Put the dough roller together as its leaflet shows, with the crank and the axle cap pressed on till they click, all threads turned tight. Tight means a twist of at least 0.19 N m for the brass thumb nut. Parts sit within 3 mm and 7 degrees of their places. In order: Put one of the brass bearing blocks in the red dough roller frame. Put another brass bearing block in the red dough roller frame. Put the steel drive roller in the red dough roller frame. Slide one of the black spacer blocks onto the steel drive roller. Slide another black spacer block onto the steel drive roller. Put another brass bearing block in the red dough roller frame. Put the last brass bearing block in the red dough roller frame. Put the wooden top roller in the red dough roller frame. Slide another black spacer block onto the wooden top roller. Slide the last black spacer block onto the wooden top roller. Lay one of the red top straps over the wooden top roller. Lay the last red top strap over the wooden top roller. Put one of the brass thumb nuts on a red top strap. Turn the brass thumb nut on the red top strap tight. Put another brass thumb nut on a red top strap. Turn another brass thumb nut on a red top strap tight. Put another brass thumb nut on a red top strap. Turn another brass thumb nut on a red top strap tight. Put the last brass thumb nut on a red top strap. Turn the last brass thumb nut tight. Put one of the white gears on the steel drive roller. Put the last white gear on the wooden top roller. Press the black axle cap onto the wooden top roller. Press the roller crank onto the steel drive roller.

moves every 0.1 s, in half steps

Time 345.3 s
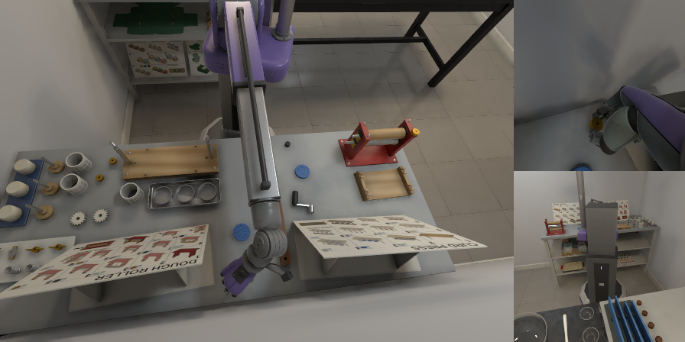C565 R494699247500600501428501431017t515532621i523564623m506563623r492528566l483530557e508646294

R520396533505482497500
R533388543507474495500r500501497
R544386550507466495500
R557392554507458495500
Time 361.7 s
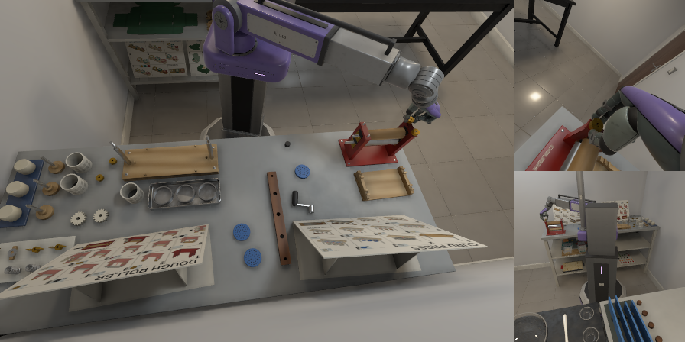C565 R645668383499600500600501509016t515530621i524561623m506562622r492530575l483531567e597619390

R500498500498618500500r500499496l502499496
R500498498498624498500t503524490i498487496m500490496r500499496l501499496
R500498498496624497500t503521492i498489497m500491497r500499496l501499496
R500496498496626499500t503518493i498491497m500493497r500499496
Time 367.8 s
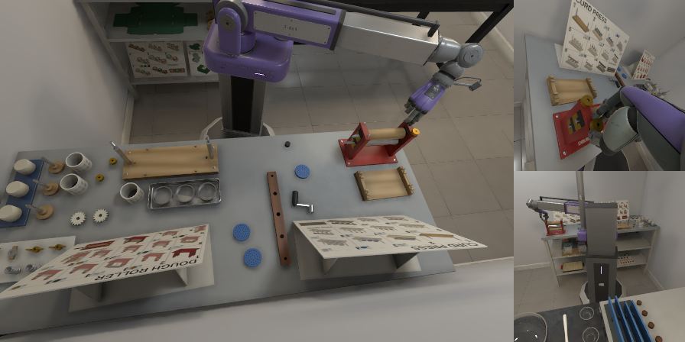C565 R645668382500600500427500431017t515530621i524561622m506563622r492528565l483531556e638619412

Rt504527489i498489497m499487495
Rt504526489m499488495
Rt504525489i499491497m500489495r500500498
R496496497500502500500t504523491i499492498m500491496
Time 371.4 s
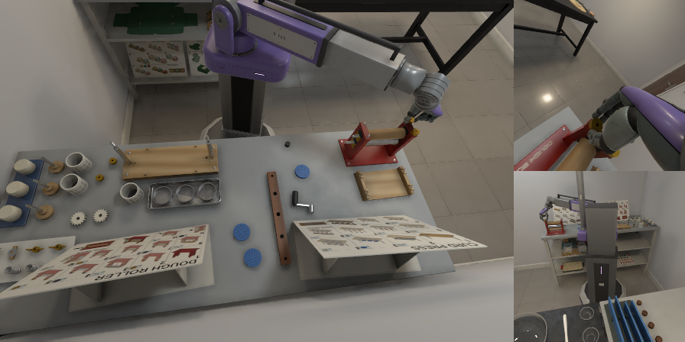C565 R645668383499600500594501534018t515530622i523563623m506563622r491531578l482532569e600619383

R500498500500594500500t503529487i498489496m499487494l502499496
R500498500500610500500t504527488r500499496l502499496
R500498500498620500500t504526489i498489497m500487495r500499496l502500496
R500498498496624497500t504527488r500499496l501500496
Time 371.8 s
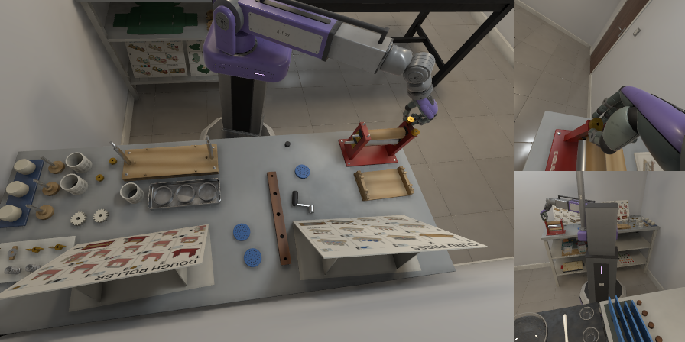C565 R645668383498600501590502457016t515531622i523563622m506562622r492530573l484531564e596619400

R502496498496624497500t503528488i498488497r500499496l501499496
R500498498496626499500t503525489i498490497m499489495r500499496l501499496
R501498496498624500500t503521492i499493498m499491496r500499496
R499498496498624500500t503517494i499495499m500493497r500499496
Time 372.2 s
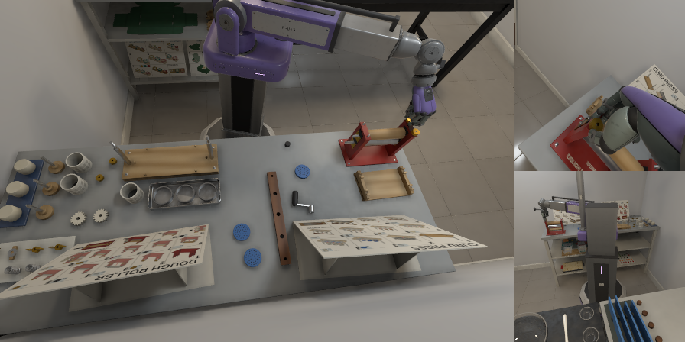C565 R645668382500600501524501403016t515531622i523562622m505562622r492528569l484530559e608619415

R499498496498624502500t502515495i499496499m500494498r500499496l500501499
R499498496498626502500t502514495i499496499m500495498r500500496
R497496495498622502500t502513496i499497499m500496499l500501499
R497496495498604502500m500495498r500500497
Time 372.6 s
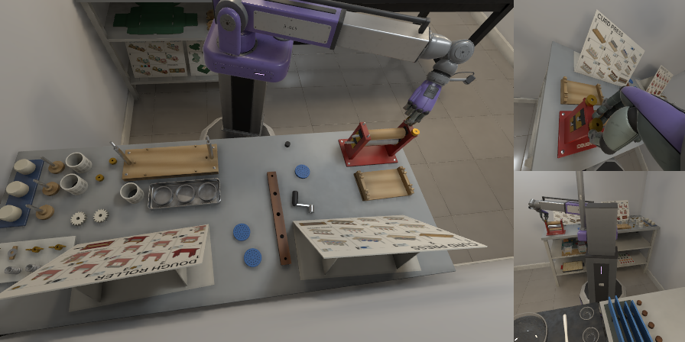C565 R645668382501600500442501419018t514530622i523563622m506562623r492528566l483531557e631619416

R497498495499578504500t503516495i499495499m500494498r500500497
R497496495500542502500t503517494m500493497
R497496495500518502500t504518494r500501498
Rt504517494
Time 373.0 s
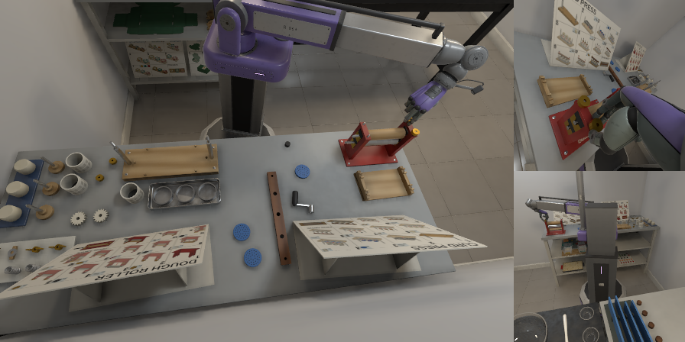C565 R645668382500600499422500437017t514530622i523563622m506562622r492528565l483531556e640619411

Rr500501498
Rt504516495m500494498
R497498495500496500500t502508498i500498500m500497499r500500499
R497498495500490500500t499500500i500501500m500501500r500500501l501500500
R497498495500476500500t500499500l501500500
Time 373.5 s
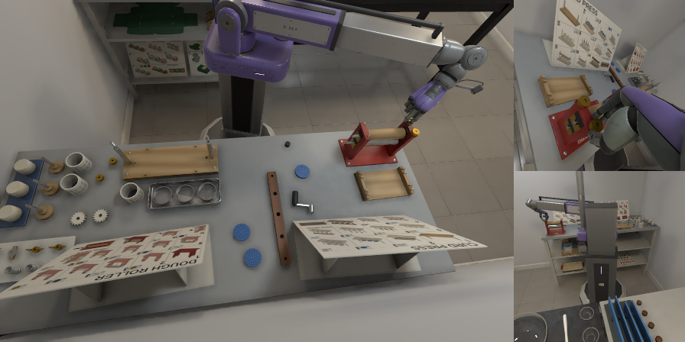C565 R645668382500600500424500435019t514529623i523563623m506562623r492529565l483531556e639619411

R499498496500458500500i500501500m500501500l499500500
R498498498500436500500t500501499i500502500m500501500r500500499l499500500
R498498500500412500500t500500499m500502500
R498498500500398500500t499497499i500504500m500504500l501500500
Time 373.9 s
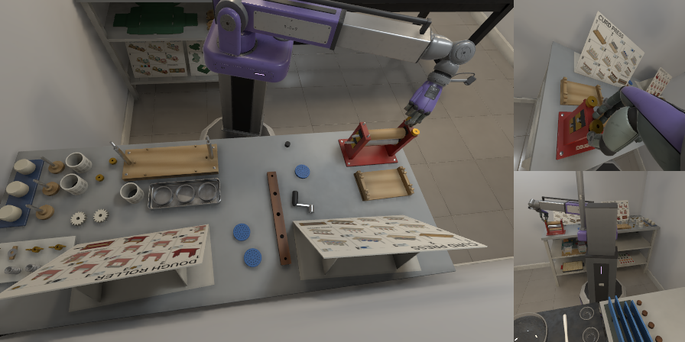C565 R645668382499600500458500409023t515526622i523565623m506564623r492529565l483531556e629619416

R498498500500392498500i500503500m500504500
R498498500500392498500i500501500
R498498502500390498500m500502500r499500503l500500505
R498498502500390498500t501501500i500501500r499499506
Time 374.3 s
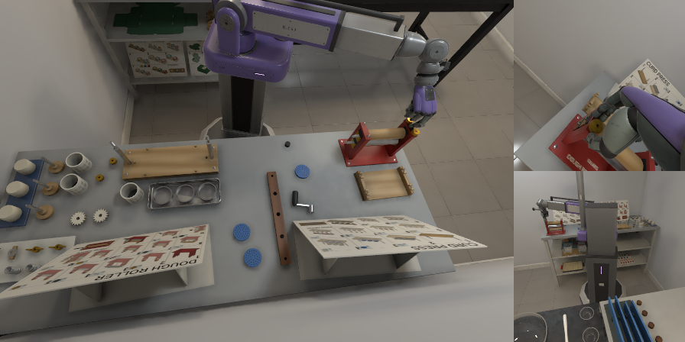C565 R645668382498600500534501406029t514524622i523567623m506568623r492529566l483531557e609619415

R498496502501390496500r499501509l499501509
R498496502501392496500i500502500m501501500l500500505
R498496502500394498500l500500503
R498498500502392498500r500501503l500500505
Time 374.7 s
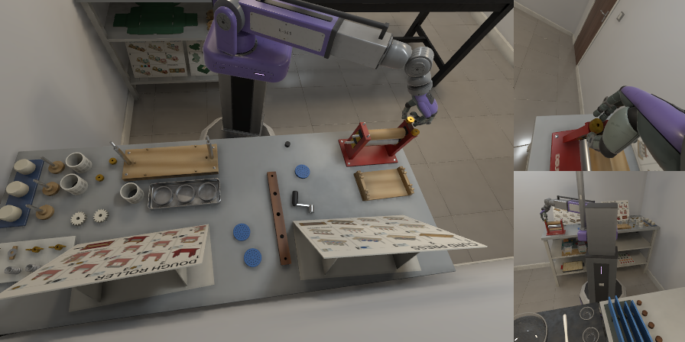C565 R645668383498600499590501456029t515525622i523569623m506569623r491530574l483531565e597619404

R496496499502390498500
R496496499503402496500r500501502l500501502
R498496500503422496500r500501501l500501502
R498498500502448498500
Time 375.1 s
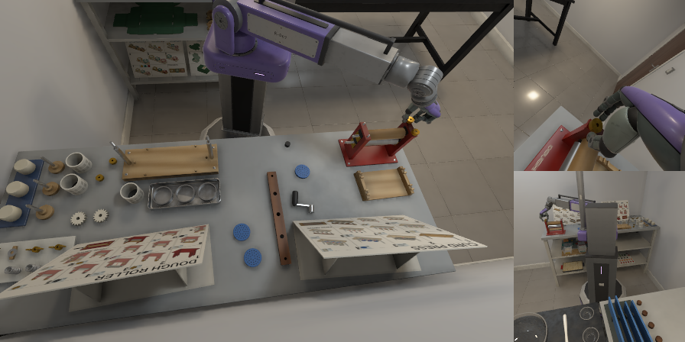C565 R645668383500600499597501523030t515525622i523569623m507570623r491531578l482531568e598619387

R498498500502474500500l500501502
hold
hold
hold
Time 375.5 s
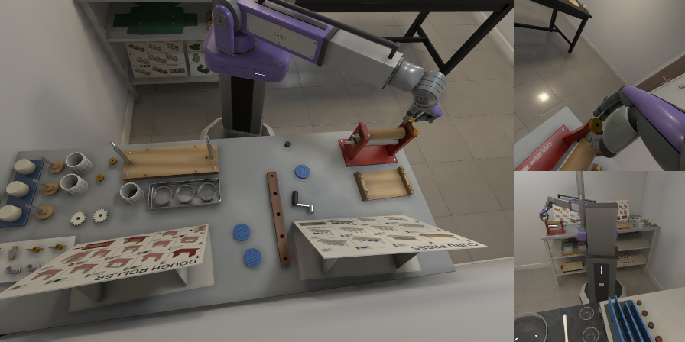C565 R645668383500600499594501534030t515525622i523569623m507570623r491531578l482532570e599619384

R498498502502488500500t500503500i501499500m500497500
R498498502502476500500t500505500i501498500m500496500
R498498502500472500500m500496500
R498498502500476500500t500499500i500498500m500496500
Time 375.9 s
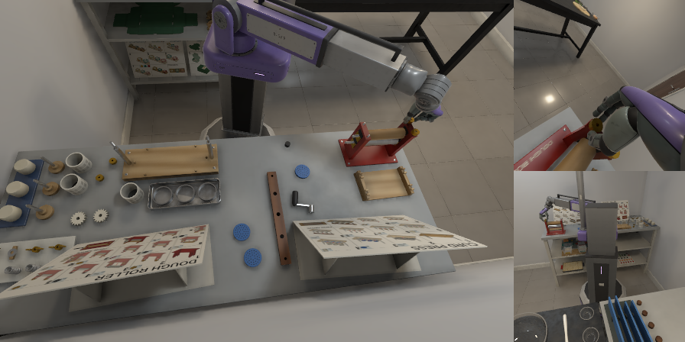C565 R645668383500600500589500546024t515528622i524568623m507566623r491531578l482532570e601619381

R498498502500502500500i500498500m500497500
R498498500500534500500i500498500
R498498500500568500500i500498500
R500498500500594500500i500498500
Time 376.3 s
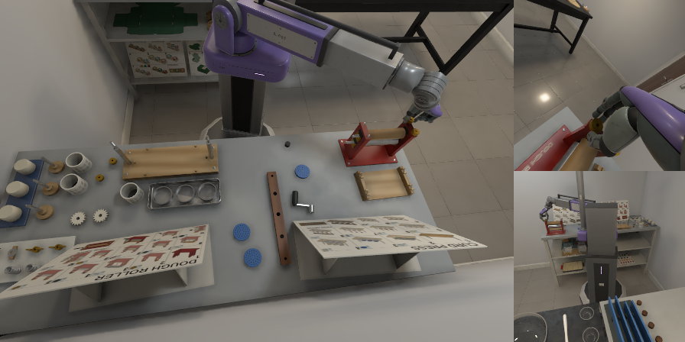C565 R645668383499600500596501527023t515526622i524565623m507564623r491531578l482532570e598619386

R498498500498610500500i500498500
R498498500498618500500t500507499i499500500m500497499r500500499
R498496498496624497500t502519494i498494498m499490496r500499496l501500498
R500496498496624499500t503528489i498489497m499485494l501499496
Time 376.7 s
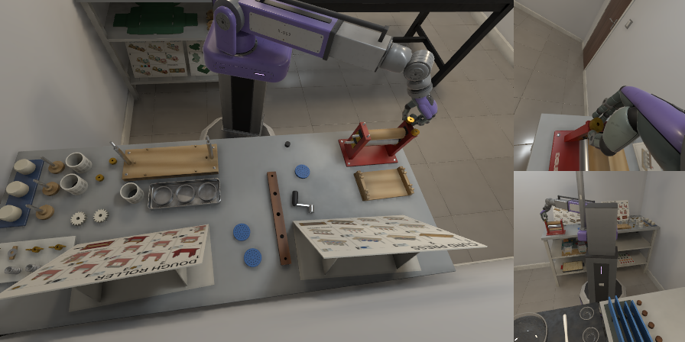C565 R645668383499600501585502447019t515529621i523563622m507563623r492531577l482532569e597619405

R500496498496624499500t504527489i499489497m499486494r500499496
R501496496496624499500t504528488i499488497m499485494r500499496l501499496
R499496496496624499500t504529486i498488496m499485493r500499496l501500496
R499494496496624501500t505530486i498488496r500499496l501500496
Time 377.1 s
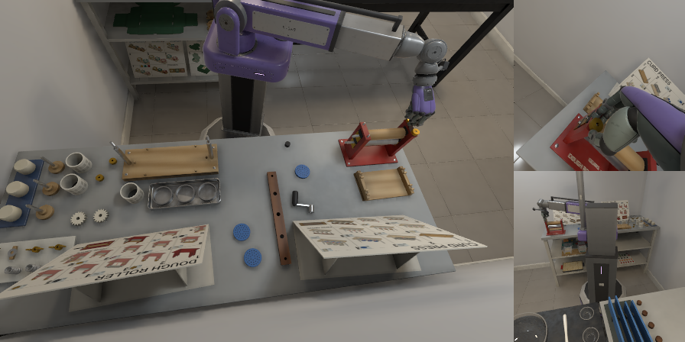C565 R645668382500600501514501401016t514530621i523562622m506561622r492530573l483531564e613619417

R499494496498626502500t504528488i498489497m499487494r500499496l501500496
R499494496498622502500t504526489i499490497m499488494r500499496l501500496
R497494495498602502500t504523491i499492498m500490496r500499496
R497494495500578502500t504519493i499494498m500492496r500499496l500500497
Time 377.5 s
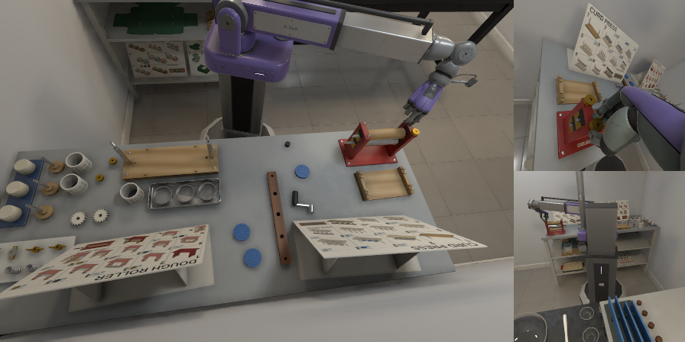C565 R645668382501600500436500423017t514530622i523562622m506561623r492529568l484531559e635619414

R497494495500544502500t503516495i499496499m500493497r500500496
R497496495500518502500t503513496i499497500m500494498
Rt503513496r500501497
Rt503517494i500495499m500492497
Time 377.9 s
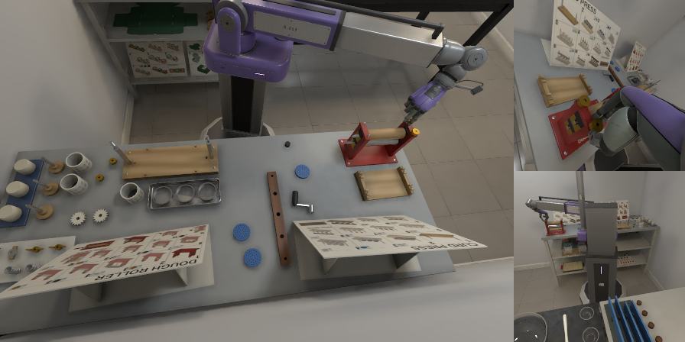C565 R645668382500600500422500437018t514529622i523562623m506562623r492529565l483531556e640619411

Rt503516495m500493497
R499496496500496500500t501508498i500498500m500497499r500500499
R499496496500490500500t500499500i499501500m499500500r500500501
R499496496500476500500m500501500
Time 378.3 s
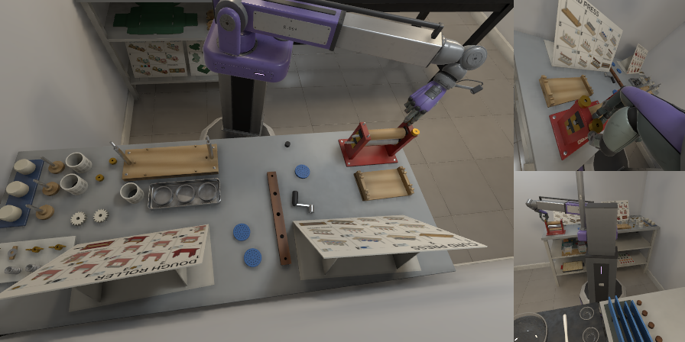C565 R645668382500600500425499433021t514527622i523563623m506562623r492529565l483531556e639619411

R499496496500458500500i500501500m500501500
R498498498500436500500t501500500i500502500m500501500
R498498500500414500500i500502500m500502500
R500498502500398498500t500497500i500505500m500505500l500500501
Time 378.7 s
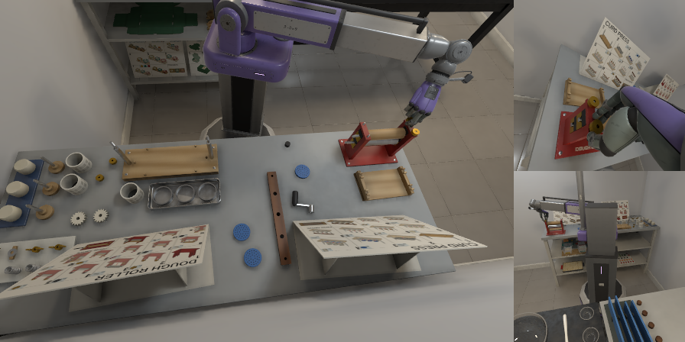C565 R645668382499600500458500409023t515526622i523564623m506564623r492529565l483531556e629619416

R500498502500392498500i500505500m500506500r499501504l500500502
R498498502500392498500i501504500r499501506l500500508
R498498502500390498500t500501500l500499508
R498498502500392498500r500501503l499501509
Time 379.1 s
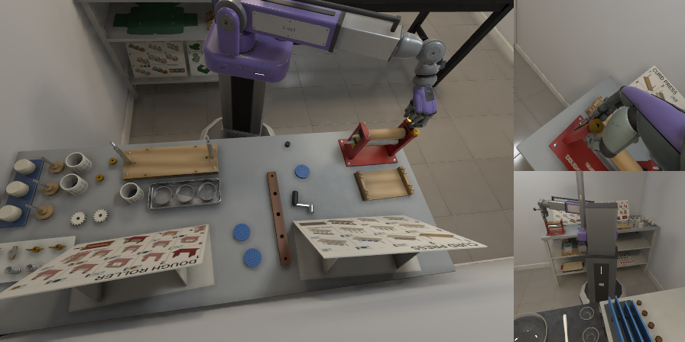C565 R645668382498600500543501410031t515524622i524569623m506570623r492530572l483530564e609619415

R498498502500394498500t500502500r500501503
R498496502501392496500r500501503l500502505
R496496499503392496500r500501503
R496496499502392498500r500500502l501501502
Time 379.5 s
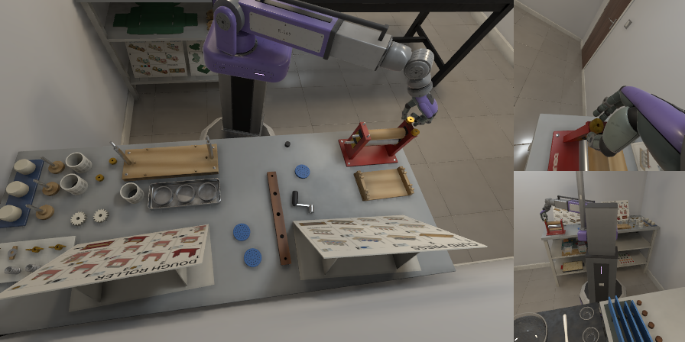C565 R645668383498600499594501465029t515525622i524569623m506570623r492531576l482532569e597619403

R498498500502392498500r500500502l500501502
R498496502502402498500
R498496500503420496500
R496496499504446499500
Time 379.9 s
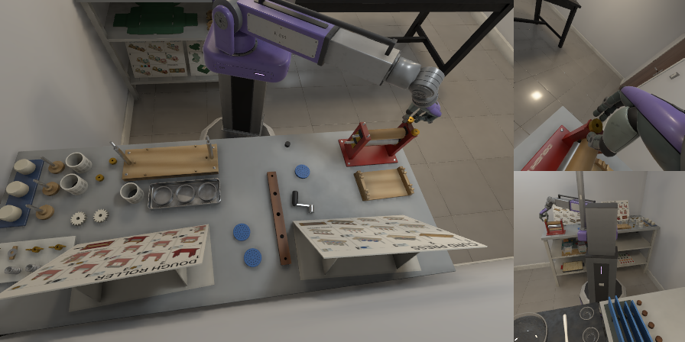C565 R645668383500600499596500528029t515525622i524569623m506570623r492531578l481532570e598619388

R496498501504474501500
hold
R498498500
hold
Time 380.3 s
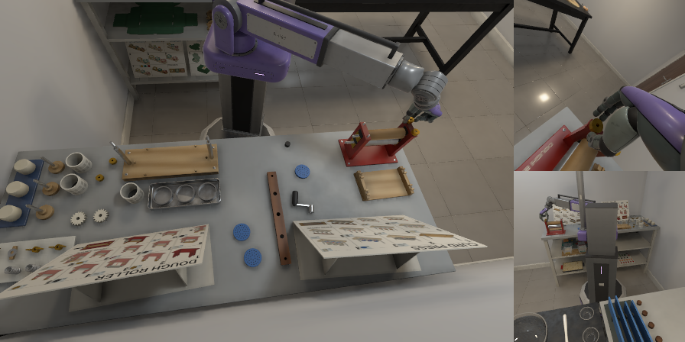C565 R645668383499600500594501534029t515525622i524569623m506570623r492531578l481532570e599619384

R500498500500498498500t500503500i500498500m500497500
R498498500500488500500t500506500i500495500m500494500
R498498500500478500500i500495500m500494500
R498498500500472500500t500502499i500498500m500499499
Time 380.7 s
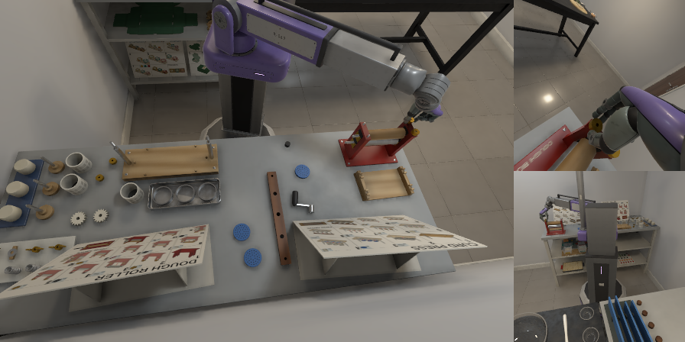C565 R645668383500600500590500544021t515529623i524565623m506564623r492531578l481533570e600619382

R498500502500476500500t501509497i499497499m500497498r500499498l501500499
R500500500500502500500t501517494i499493498m500493497r500499496l502499496
R500498500500536500500t502526489i498489497m500488495
R500498500500568500500t502530486i498488496m499487494r500499496l502499496
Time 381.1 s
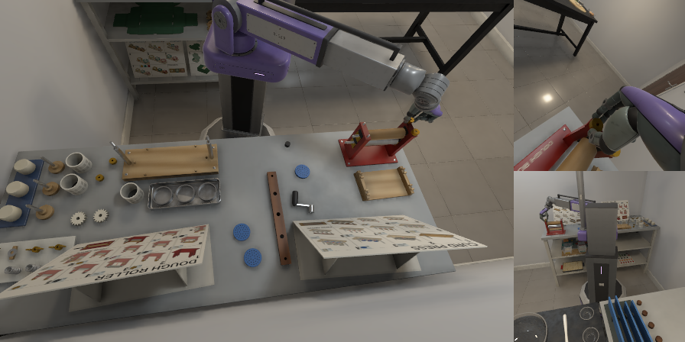C565 R645668383499600500594501535017t516531621i523562622m506563622r492530575l483531566e600619383

R502498500500592500500t503531486i498487496m499485494r500499496l501499496
R502498498498612500500r500499496l501499496
R502498498498622500500r500499496l501500496
R500498498498624498500t502528487i499489497m499488495r500499496l501500496
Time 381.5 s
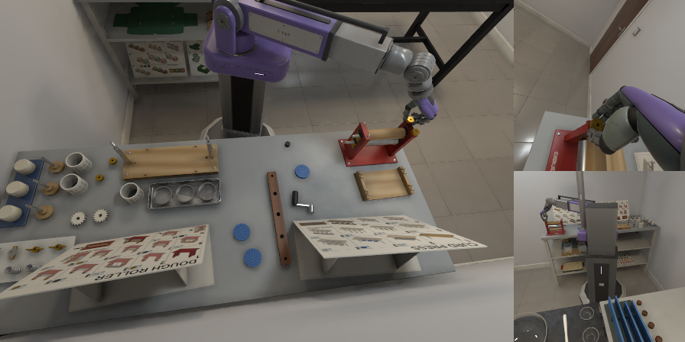C565 R645668383498600501594502467016t517531622i523561622m506562622r492529571l483531562e596619400

R500498498496622497500t501524490i499491498m500490496r500499496
R501498496496626499500t500521491i499493498m500492496r500499496l500500497
R499498496496626499500t500518493i499495498m500493497r500500496
R499498494496626499500t500515495i500497499m500494498
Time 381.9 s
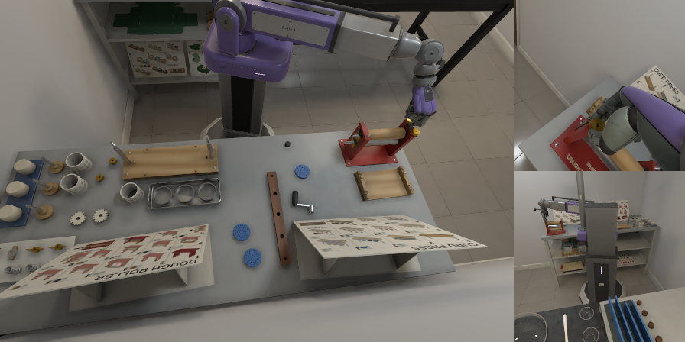C565 R645668382500600501525501403017t516530622i523562622m506563622r492528566l483531557e608619415

R497496494496626501500t500514495r500500497
R497496495498626502500t501518493i499495499m500492497
R495498495498622502500t502522492i499494499m499491496r499501498
R495498495498604502500t503524490i499493498m499489495
